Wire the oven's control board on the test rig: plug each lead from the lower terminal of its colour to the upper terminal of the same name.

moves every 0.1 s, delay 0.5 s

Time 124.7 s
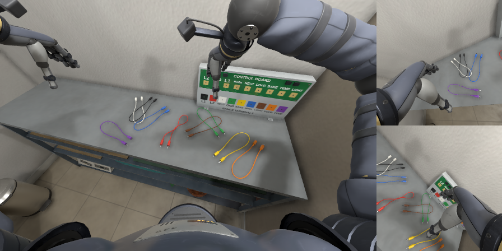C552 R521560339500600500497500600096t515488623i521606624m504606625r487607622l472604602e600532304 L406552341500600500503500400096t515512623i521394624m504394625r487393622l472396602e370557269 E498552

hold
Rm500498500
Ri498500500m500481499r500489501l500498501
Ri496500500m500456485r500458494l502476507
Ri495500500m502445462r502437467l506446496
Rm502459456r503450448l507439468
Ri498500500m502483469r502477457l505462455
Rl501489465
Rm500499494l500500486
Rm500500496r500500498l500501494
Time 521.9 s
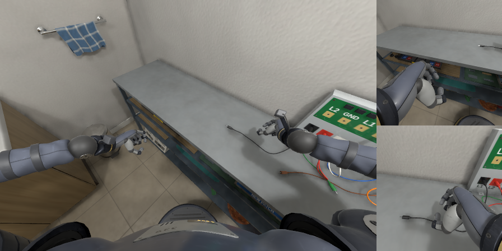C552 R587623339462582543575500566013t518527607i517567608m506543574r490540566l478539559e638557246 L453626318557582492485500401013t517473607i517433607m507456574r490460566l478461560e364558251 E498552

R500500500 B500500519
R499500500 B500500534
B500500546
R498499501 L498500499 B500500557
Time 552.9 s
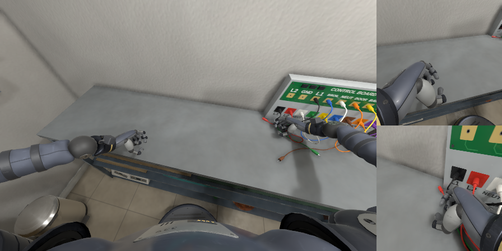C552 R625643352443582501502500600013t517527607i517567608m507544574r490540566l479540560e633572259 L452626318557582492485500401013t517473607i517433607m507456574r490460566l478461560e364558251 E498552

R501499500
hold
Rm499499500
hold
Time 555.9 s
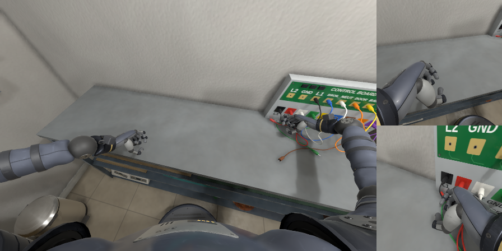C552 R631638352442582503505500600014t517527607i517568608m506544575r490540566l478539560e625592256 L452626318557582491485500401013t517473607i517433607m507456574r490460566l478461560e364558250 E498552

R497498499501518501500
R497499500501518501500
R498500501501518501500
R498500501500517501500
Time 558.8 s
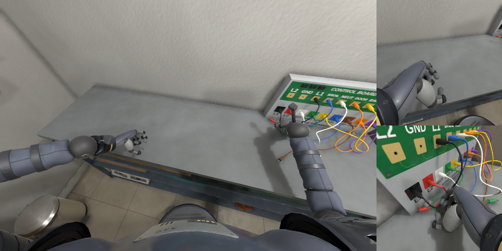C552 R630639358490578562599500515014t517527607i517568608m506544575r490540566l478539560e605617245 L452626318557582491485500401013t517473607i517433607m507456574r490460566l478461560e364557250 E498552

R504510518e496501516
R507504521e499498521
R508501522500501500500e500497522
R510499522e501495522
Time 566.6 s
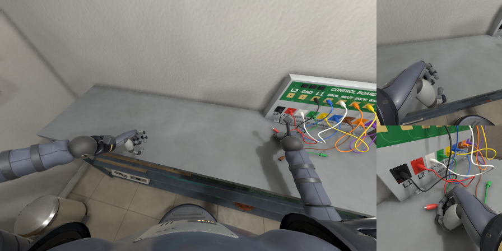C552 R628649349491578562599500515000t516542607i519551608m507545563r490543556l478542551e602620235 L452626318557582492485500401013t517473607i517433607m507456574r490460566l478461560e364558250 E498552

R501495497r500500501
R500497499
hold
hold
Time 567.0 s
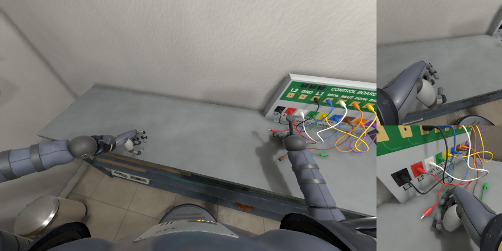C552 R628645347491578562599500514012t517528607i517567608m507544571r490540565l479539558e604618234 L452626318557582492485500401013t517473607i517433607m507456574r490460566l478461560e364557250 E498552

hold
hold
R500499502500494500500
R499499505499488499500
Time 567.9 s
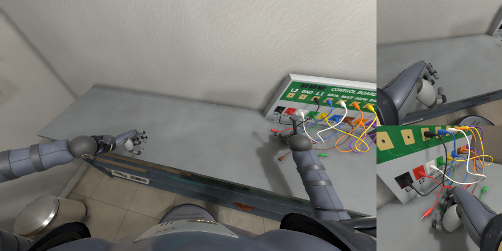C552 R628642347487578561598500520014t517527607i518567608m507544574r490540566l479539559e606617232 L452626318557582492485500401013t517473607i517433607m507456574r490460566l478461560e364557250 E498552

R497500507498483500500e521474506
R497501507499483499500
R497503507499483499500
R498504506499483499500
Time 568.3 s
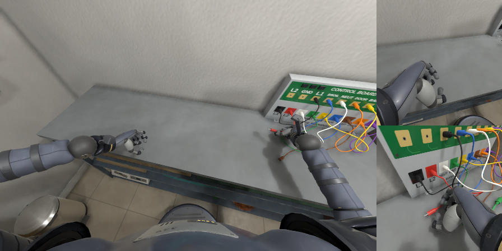C552 R626641350474579555590499543014t517527607i518567608m507544574r490540566l479539559e615609231 L452626318557582492485500401013t517473607i517433607m507456574r490460566l478461560e364557250 E498552

R498505504499484499500
R498508503499490500500
R498509503500496500500
R497507501
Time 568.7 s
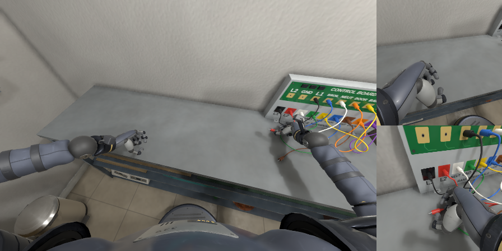C552 R624642353462581545576499565014t517527607i518567608m507544574r490540566l479539559e624599234 L452626318557582492485500401013t517473607i517433607m507456574r490460566l478461560e364558251 E498552

hold
R500500500
hold
R500500500
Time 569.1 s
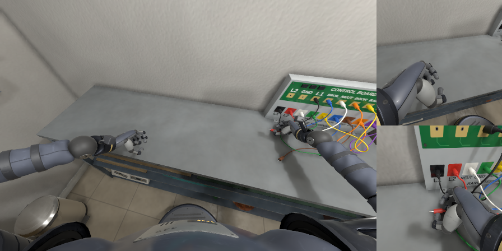C552 R623645354455582536563500578014t517527607i518567608m507544574r490540566l479539559e630589239 L452626318557582492485500401013t517473607i517433607m507456574r490460566l478461560e364558250 E498552

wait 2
R501502499
R502504499499500500500
R502506499
R502505500
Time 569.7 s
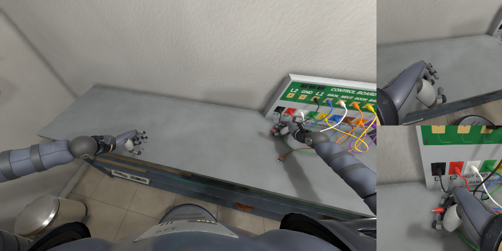C552 R623646355455582537563499578014t517527607i518567608m507544574r490540566l479539559e629590239 L452626318557582492485500401013t517473607i517433607m507456574r490460566l478461560e364558250 E498552

R501505500
R500504500
hold
hold
Rt500504500i500496500
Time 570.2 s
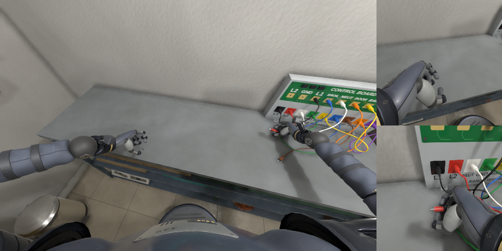C552 R624648354455582536563500578014t517527607i518567608m507544574r490540566l479539559e629590240 L452626318557582492485500401013t517473607i517433607m507456574r490460566l478461560e364558251 E498552

Rt500505500i500495500
Ri500495500
Ri500495500
Rt500501500i500495500
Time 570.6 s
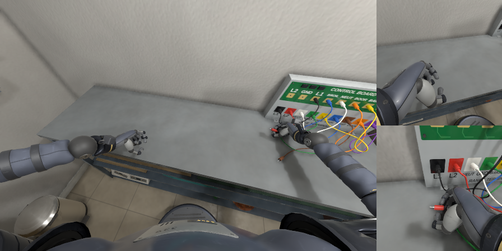C552 R624649355456582536563499578014t517527607i518567608m507544574r490540566l479539559e629591240 L452626318557582492485500401013t517473607i517433607m507456574r490460566l478461560e364558251 E498552

Rt500502500i500495500
Rt500499499i500499499
Rt501503498i501496498m500500499r500501499
Rt501506497i501493497m500500497r500500497l501500498
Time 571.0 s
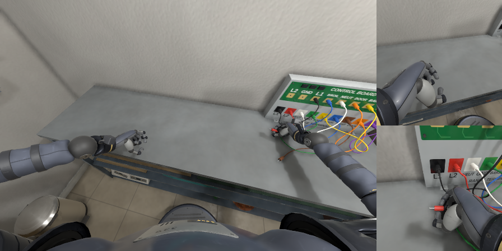C552 R624649355456582536563499578007t517531607i518563608m507544574r490540566l479539559e629591240 L452626318557582492485500401013t517473607i517433607m507456574r490460566l478461560e364558251 E498552

Rt501508496i501491496
Rm500500497r500500497l501501497
Rt501508497m500500497r500500497
Ri501492497m500500497r500500497l501500498
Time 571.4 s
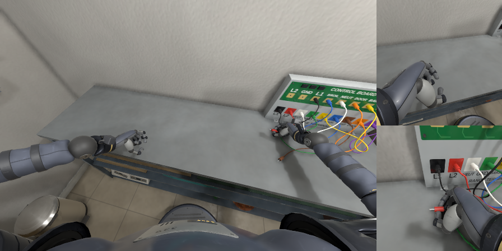C552 R624649355456582536563499578005t517531607i518560608m507544574r490540566l479539559e629591240 L452626318557582492485500401013t517473607i517433607m507456574r490460566l478461560e364558251 E498552

Rm500500497r500500497l500500498
R499502499500500501500m500500497l500500498
Rt501508496i501492496m500500497r500501497l500500498
hold
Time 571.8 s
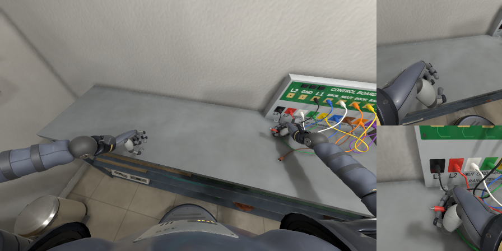C552 R624649355456582536563499578003t517533606i518558607m507544571r490540563l479539557e629591240 L452626318557582492485500401013t517473607i517433607m507456574r490460566l478461560e364558250 E498552

Rt501511495i502490495m500501498l500501498
R499500499t503520488i504482488r500501499l500501499
R499498499t504528480i506475480l500501499
R499494500t504529478i506474478m500500499r500501499l500501499
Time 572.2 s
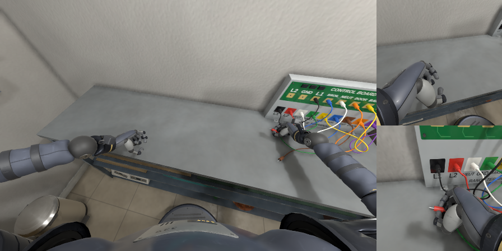C552 R624649355456582536562500578002t517533607i518557608m507544567r490540560l479540554e629591240 L452626318557582492485500401013t517473607i517433607m507456574r490460566l478461560e364558251 E498552

R500490500t503526482i506476481m500500498r500501499
R500486500t502521486i505478485m500500497r500501498l500501498
R500483500t501517489i504482488r500501498
R500484500t500513492i503485491m500501499
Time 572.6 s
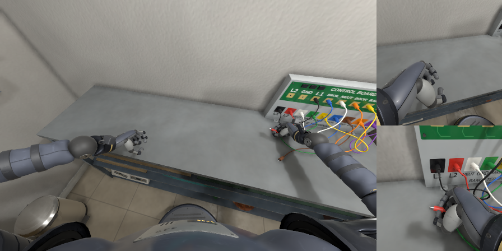C552 R624649354455582536562500578002t518534607i518557608m507545564r490541558l478540552e629591240 L452626318557582492485500401013t517473607i517433607m507456574r490460566l478461560e364558251 E498552

R500487500r499501499
R500492500
R500497500
R500499500
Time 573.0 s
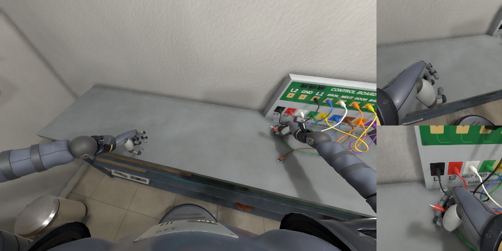C552 R624645354455582536563500578000t519536606i518557608m507545562r490542556l478541551e630589239 L452626318557582491485500401013t517473607i517433607m507456574r490460566l478461560e364558250 E498552

hold
Rt501514492m500500501r500500501l500500501
hold
hold
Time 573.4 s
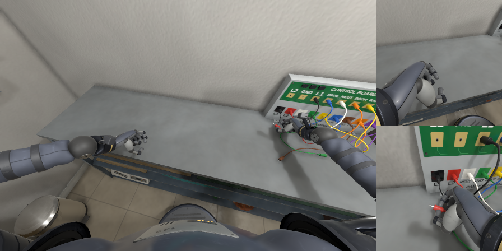C552 R624640354455582536563500578001t519535606i519557608m507546561r490543555l478542550e631586239 L452626318557582492485500401013t517473607i517433607m507456574r490460566l478461560e364558250 E498552

R500493498
R499486496500502500500
R498482495499506500500
R498482494499511500500e500501492
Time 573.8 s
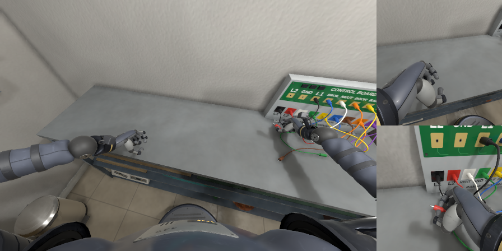C552 R624639354455582536563500578001t519535606i519557608m507546562r490543555l478542550e632586239 L452626318557582492485500401013t517473607i517433607m507456574r490460566l478461560e364558250 E498552

R499480495499515499500
R500479496499518499500
R500479497499519499500t501516491i503484490l501500500
R500479497499519499500t501519488i503482488
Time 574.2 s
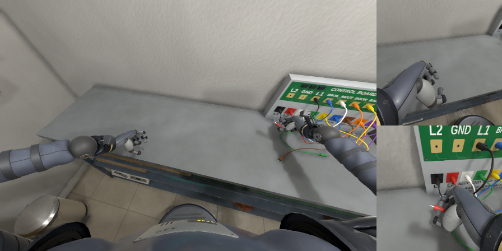C552 R623636353456582537564500577001t519535606i519557608m507546562r490543556l477542551e632584237 L452626318557582491485500401013t517473607i517433607m507456574r490460566l478461560e364558250 E498552

R500479498499519499500t502521486i504479485
R500479499499518499500t502524484i505477483
R500480501498518500500t503526481i506475480
R501480502498519500500t503528478i506474478e497502524
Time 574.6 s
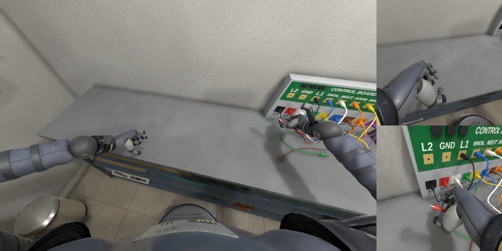C552 R624628352465583543578501563001t519535606i519557608m507546562r490543556l477542551e631587235 L452626318557582491485500401013t517473607i517433607m507456574r490460566l478461560e364558250 E498552

R501480504498519499500
R502481506498518499500t503528479
R503483508499518500500i507473478
R503485510499519500500t503526481i507474479
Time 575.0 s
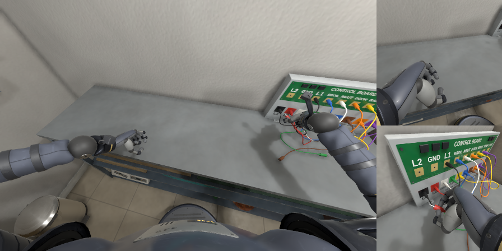C552 R624618351481584551594500535001t519535606i519557608m507546562r490543556l478542551e628592239 L452626318557582492485500401013t517473607i517433607m507456574r490460566l478461560e364558250 E498552

R503488513498519500500t502522484i505477483r500501499
R504492517498518500500t502524483i506476481
R504496520499515500500t503526480i507474479
R504499521499512500500t503527479i507473477
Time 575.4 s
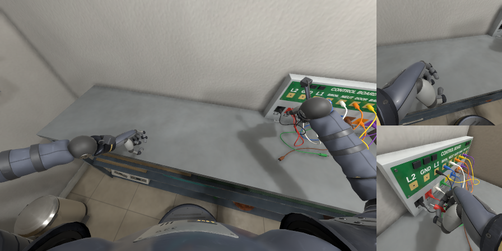C552 R626610353496585552600500508000t519536606i518557608m507546562r490543556l478542551e626593250 L452626318557582492485500401013t517473607i517433607m507456574r490460566l478461560e364557250 E498552

R504501518
R504502514t502526481i506474479
R502502507t501522485i505477483m500500499r500500499l500500499
R501501502t501518488i505480486m500500498r500501498l500501498
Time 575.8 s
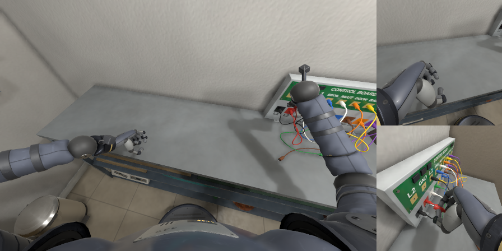C552 R628605359509586550598500481001t519536606i518557608m507546562r490544555l478542551e619595266 L452626318557582492485500401013t517473607i517433607m507456574r490460566l478461560e364557250 E498552

Rt500515492i503484490l500501499
Rt500513492i503485491m499500500r499500500
Rm500500501r500500501l500499501
hold
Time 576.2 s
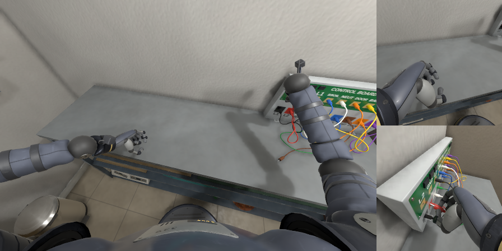C552 R630606366513587548596500473000t520536606i518557608m507546562r490544555l478542551e613595276 L452626318557582492485500401013t517473607i517433607m507456574r490460566l478461560e364557250 E498552

hold
hold
R500501505
R500502510
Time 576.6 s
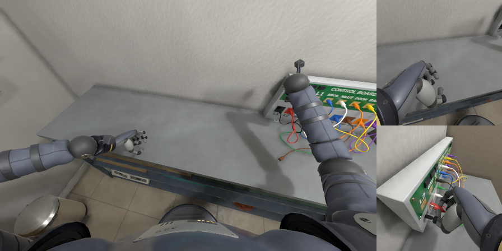C552 R630606367513586548596500474001t519535606i519557608m506546561r490544554l478543549e613595277 L452626318557582492485500401013t517473607i517433607m507456574r490460566l478461560e364557250 E498552

R500501509
R500501506e499497504
R501500504e500496503
R501499503e500497503
R501499502
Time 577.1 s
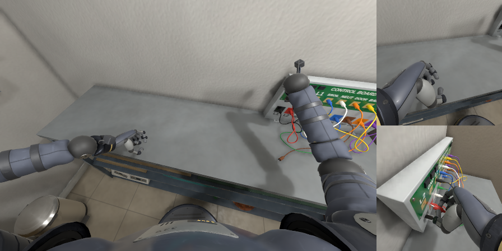C552 R630606368513586549596500474001t519535606i519557608m507546562r490544555l477542550e613595277 L452626318557582492485500401013t517473607i517433607m507456574r490460566l478461560e364558251 E498552

R500500502
hold
Rt500516492i503484490m500499501r500499500l501500501
R500498500t501518489i504482487
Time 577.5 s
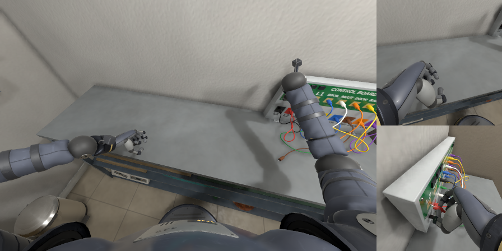C552 R630607371513587548596500474001t519535606i519557608m507546562r490544555l477542550e612594280 L452626318557582491485500401013t517473607i517433607m507456574r490460566l478461560e364558250 E498552

Rl501500500
R500497500t501516491i503484490
R500497501t501518489i504482488
R500497501t502521487i505480485
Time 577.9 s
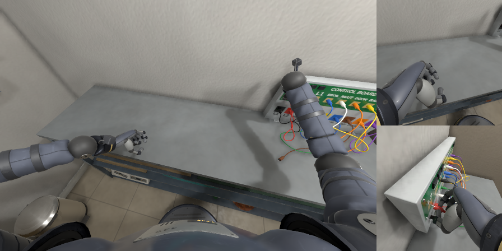C552 R630607371513586548596500474001t519535606i519557608m507546562r490544555l477542550e611594280 L452626318557582492485500401013t517473607i517433607m507456574r490460566l478461560e364558250 E498552

Rt502524484i505477482
Rt503526481i506475480
R500498500t504528479i507473477
hold
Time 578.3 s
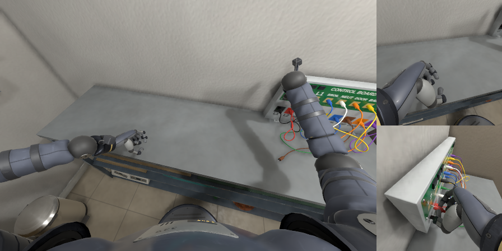C552 R630606371513587548596500474001t519535606i518557608m507545562r490543555l478542550e612593280 L452626318557582492485500401013t517473607i517433607m507456574r490460566l478461560e364558250 E498552

hold
hold
R501497501
R501496502500499500500t503525482i506475480
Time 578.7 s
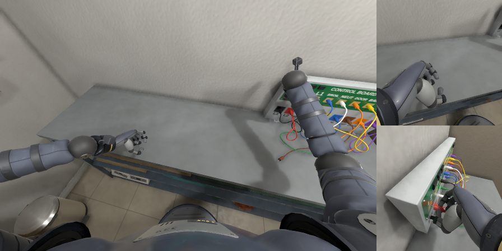C552 R630606372513587548596500474001t519535606i518557608m507545562r490543555l478542550e611593281 L452626318557582492485500401013t517473607i517433607m507456574r490460566l478461560e364557250 E498552

R501496503501498500500t503523484i506477482
R501496504501498499500t502522485i505478483
R501497506t502521486i505479484
R500498507500501500500t502520486
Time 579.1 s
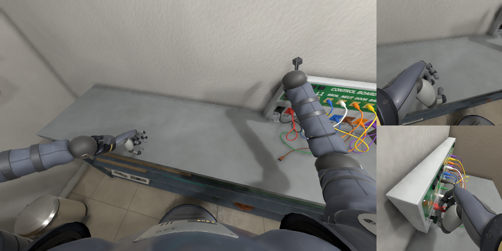C552 R630606371513587548596500474000t519536606i518557608m507545562r490543555l478542550e611593280 L452626318557582492485500401013t517473607i517433607m507456574r490460566l478461560e364557250 E498552

R500498507501502500500t503520487i505480485
R500499509501502500500
R500499510500502500500t504519488i505480486
R500499509
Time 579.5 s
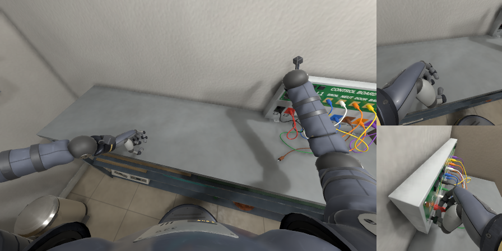C552 R631605373512586549597500476001t518535607i518557609m507545562r490543555l478542550e612593281 L452626318557582492485500401013t517473607i517433607m507456574r490460566l478461560e364558251 E498552

R500500508
R500500507501500500500
hold
hold
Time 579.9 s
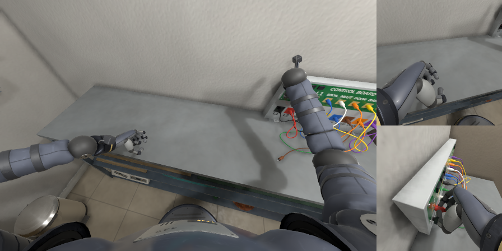C552 R631605375514586549596500473001t516535606i518558609m507545562r490543555l478542550e610592284 L452626318557582492485500401013t517473607i517433607m507456574r490460566l478461560e364558251 E498552

hold
hold
Rt506518489i505481486
hold
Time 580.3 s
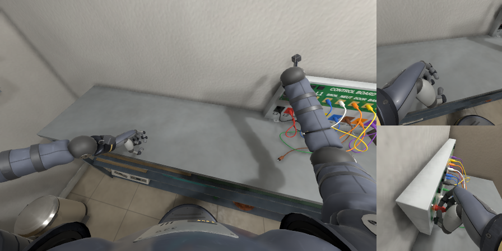C552 R631605376514586548596500472001t516535606i518557609m507545562r490543555l478542550e609592286 L452626318557582492485500401013t517473607i517433607m507456574r490460566l478461560e364558251 E498552

hold
Rt506516491i504483488
Rt503514492i503485490
R500500506t503512493i503486491
Rt503511494i503487492
R499500503i502487493
R498500501t503508496i502490495
Rt501503499i501497499
R498500501t499499500i500501500
Rt500498500i500502500
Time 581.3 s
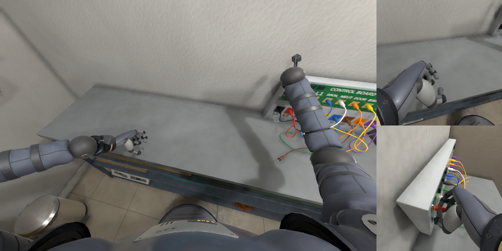C552 R631605376514586549596500472001t515535606i519558609m507545562r490543555l478542550e609592285 L452626318557582492485500401013t517473607i517433607m507456574r490460566l478461560e364558251 E498552

Rt500496500i500503499
R500501500t500495500i500503499
Rt501497500i499505499m500499505r500498504l501498502
Rm500499506r500499503l501498505
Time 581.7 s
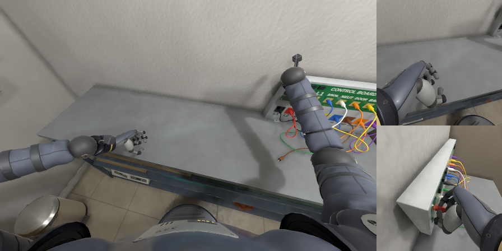C552 R631605375514586549596500472001t515535606i518558609m507545562r490543555l478542550e609592284 L452626318557582492485500401013t517473607i517433607m507456574r490460566l478461560e364558251 E498552

R500499498t501497501i499504500m499501507r500498507
R498494490501500499500t501497501i500502500m499500506r500499504l500499506
R496488480504501499500m500500505
R497486470508505497500t501499500m500499504r500500502l500500504
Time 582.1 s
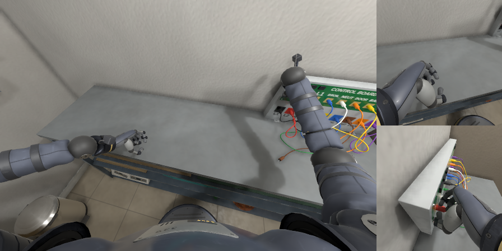C552 R631605375514586549596500472007t515531606i518562608m507545562r490543555l478542550e609592284 L452626318557582491485500401013t517473607i517433607m507456574r490460566l478461560e364558250 E498552

R500488465512509496500e514508472
R504495465512512495500r500500502e512508474
R509500468510515495500r500500502e508508478
R512505471509516495500
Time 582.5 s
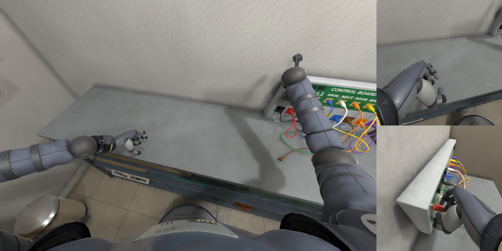C552 R631604374514586549596500472013t516528606i517567608m506544570r490541562l479539556e610592283 L452626318557582491485500401013t517473607i517433607m507456574r490460566l478461560e364558250 E498552

R513508472508516495500r500500502
R514511472505517496500e491518488
R515513472502518498500e468536496
R514517471499519501500e453544501
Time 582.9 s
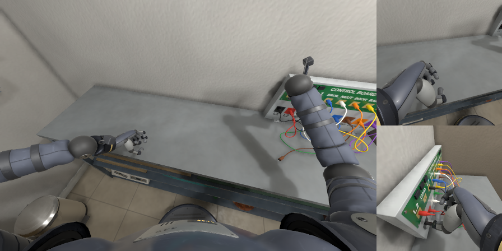C552 R631599361525576559592499461013t517527606i517567608m506543574r490541564l478539560e616596272 L452626318557582492485500401013t517473607i517433607m507456574r490460566l478461560e364558251 E498552

R514520470497520502500e452537504
R513522471497520502500e458527506
R513524473497519503500e464519507
R512525474497519504500e469513508
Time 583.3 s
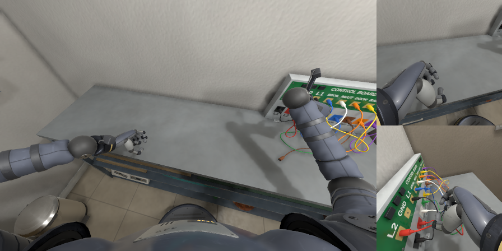C552 R637601348544567559580499441013t517527606i517567608m506543574r490540566l479539560e616601265 L452626318557582492485500401013t517473607i517433607m507456574r490460566l478461560e364558250 E498552

R512525476497519504500e474508509
R511526477497519505500e479505510
R512526478498519505500e483502511
R514526481499518505500e483499514
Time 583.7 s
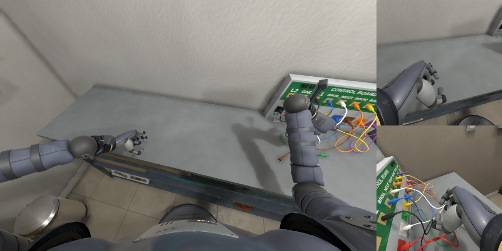C552 R644609335557569544561499421013t517527606i517567608m506543574r490540566l479539560e597616265 L452626318557582491485500401013t517473607i517433607m507456574r490460566l478461560e364558250 E498552

R515526484499517505500e484496519
R516525489499514506500e486492523
R516524495499511506500e491489523
R514520499500506504500e494490518
